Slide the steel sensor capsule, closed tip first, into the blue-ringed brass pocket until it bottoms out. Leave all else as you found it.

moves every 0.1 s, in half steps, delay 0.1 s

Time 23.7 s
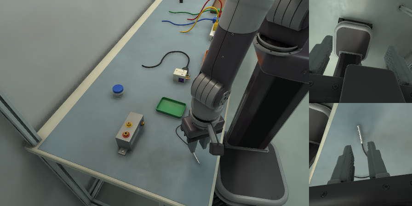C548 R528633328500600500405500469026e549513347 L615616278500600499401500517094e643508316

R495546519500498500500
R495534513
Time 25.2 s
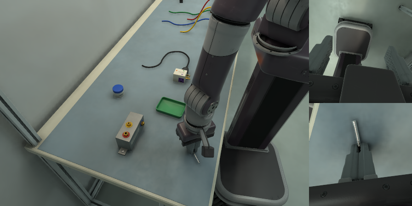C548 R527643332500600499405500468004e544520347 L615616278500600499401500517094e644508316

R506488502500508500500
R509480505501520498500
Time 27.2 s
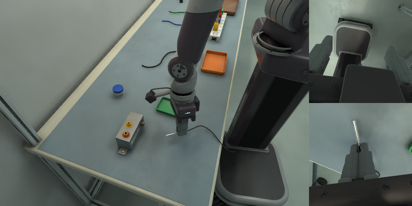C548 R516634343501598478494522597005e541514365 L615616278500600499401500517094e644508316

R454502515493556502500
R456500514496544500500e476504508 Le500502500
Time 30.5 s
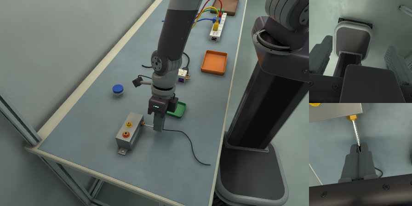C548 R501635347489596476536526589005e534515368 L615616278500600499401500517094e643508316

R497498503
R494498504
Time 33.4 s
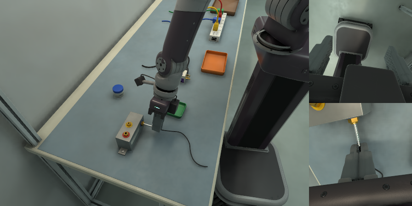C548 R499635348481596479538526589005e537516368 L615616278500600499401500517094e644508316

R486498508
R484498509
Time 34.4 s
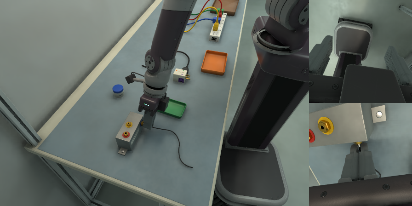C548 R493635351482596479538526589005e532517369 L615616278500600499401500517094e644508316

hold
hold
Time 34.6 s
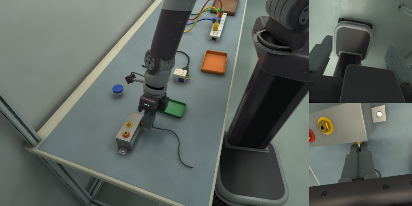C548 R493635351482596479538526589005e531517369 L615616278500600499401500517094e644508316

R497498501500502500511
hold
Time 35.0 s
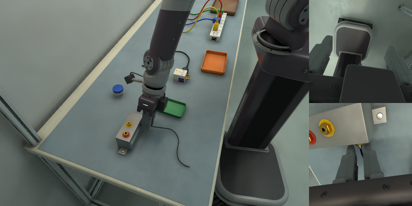C548 R492635351482596479539526588016e531517369 L615616278500600499401500517094e643508316

R506494502
R506490502
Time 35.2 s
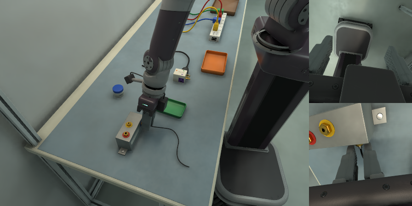C548 R492635351482596479539526588016e531516369 L615616278500600499401500517094e644508316

R507480503
R509464505
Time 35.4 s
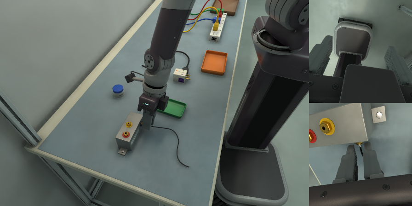C548 R492634351482596480539526588016e531516369 L615616278500600499401500517094e644508316

R510448508
R510434508
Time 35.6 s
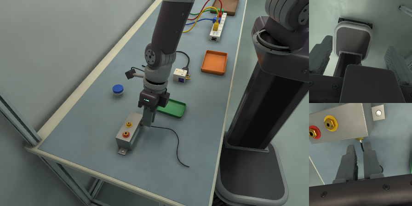C548 R493629351482596479539526588016e533512370 L615616278500600499401500517094e644508316

R508438507
R508456507
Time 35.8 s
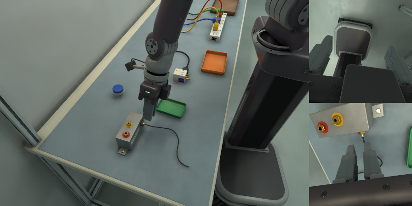C548 R494621352481596479539527588016e535503371 L615616278500600499401500517094e644508316

R505476504
R503490503
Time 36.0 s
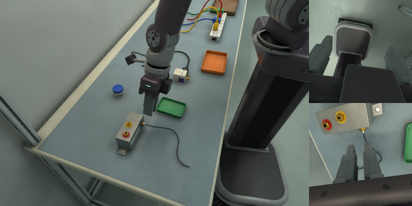C548 R494618352481596479539526588016e536502371 L615616278500600499401500517094e644508316

hold
hold
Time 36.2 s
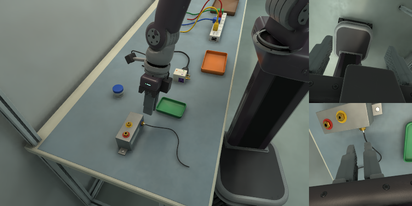C548 R494618352482596479539526588016e536501371 L615616278500600499401500517094e644508316

hold
hold
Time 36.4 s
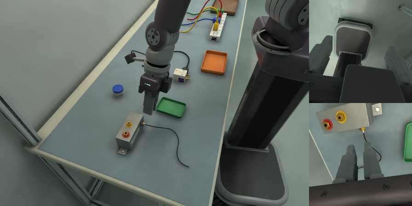C548 R494618353482596479539526588016e536501371 L615616278500600499401500517094e644508316

hold
hold
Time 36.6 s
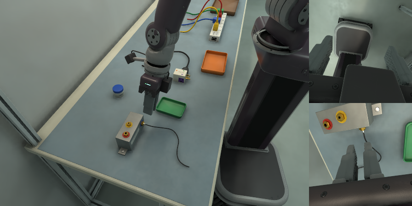C548 R494618353482596479539526588016e536501371 L615616278500600499401500517094e644508316

hold
hold
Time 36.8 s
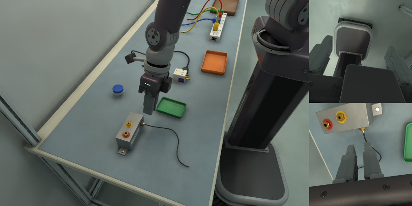C548 R494618352482596479539526588016e536501371 L615616278500600499401500517094e644508316

hold
hold
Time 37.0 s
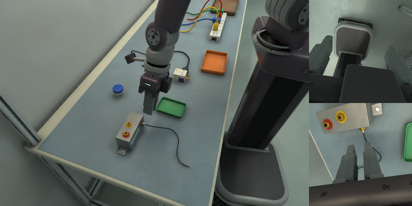C548 R494618352482596479539526588016e536501371 L615616278500600499401500517094e644508316

done
